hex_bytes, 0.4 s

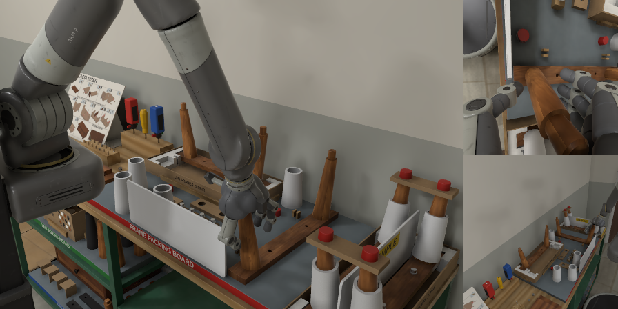R 37 583 909, 11 93 36, 64 -34 69, 60, tips 0 -43 176, 30 41 178, 0 40 178, -30 41 178. Base. Camera 1515, 0 39 92, 100 0 0

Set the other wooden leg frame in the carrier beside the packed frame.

800800800800800800AC780083B8018007BB8028007BC8018007BD7FF800800800
